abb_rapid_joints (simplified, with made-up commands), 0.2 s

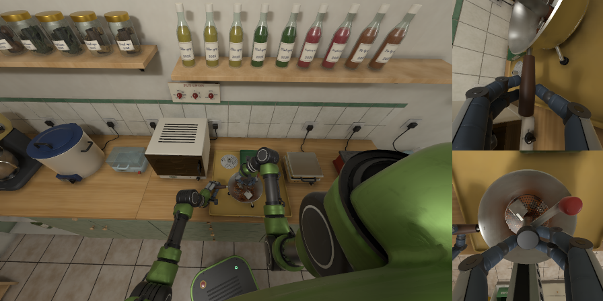R joints 21 -2 111 41 -105 101, 443 -284 1041, 0 -1 -100, -34 -94 1, 23, tips 0 -22 143, 12 20 146, -12 17 145. L joints -31 3 84 22 -71 -21, 502 -140 983, 48 -76 -44, -46 21 -86, 16, tips 0 18 145, 12 -17 146, -12 -15 146. Torso joints 824. Base. Camera 103 -31 1824, 58 -24 -78, -38 -92 0
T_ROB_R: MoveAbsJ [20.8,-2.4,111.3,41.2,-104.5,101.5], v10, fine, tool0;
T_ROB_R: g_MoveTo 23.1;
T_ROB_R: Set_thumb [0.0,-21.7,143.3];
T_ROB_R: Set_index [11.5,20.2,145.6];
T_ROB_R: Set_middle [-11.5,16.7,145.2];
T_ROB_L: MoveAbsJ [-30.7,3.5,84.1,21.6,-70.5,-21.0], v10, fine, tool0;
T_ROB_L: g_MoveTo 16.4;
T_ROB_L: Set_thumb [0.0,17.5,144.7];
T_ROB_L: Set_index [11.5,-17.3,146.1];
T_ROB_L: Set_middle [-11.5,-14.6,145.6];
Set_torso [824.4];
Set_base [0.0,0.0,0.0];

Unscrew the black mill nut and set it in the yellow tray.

T_ROB_R: MoveAbsJ [20.7,-0.9,109.8,42.6,-109.2,96.1], v30, fine, tool0;
T_ROB_R: g_MoveTo 23.7;
T_ROB_R: Set_thumb [0.0,-23.7,143.3];
T_ROB_R: Set_index [11.5,21.2,145.6];
T_ROB_R: Set_middle [-11.5,17.7,145.2];
T_ROB_L: MoveAbsJ [-30.8,3.4,84.3,21.6,-70.5,-21.0], v10, fine, tool0;
T_ROB_L: g_MoveTo 1.3;
T_ROB_L: Set_thumb [0.0,4.4,139.7];
T_ROB_L: Set_index [11.5,-4.8,141.6];
T_ROB_L: Set_middle [-11.5,-6.6,142.6];
Set_base [0.0,0.1,0.0];
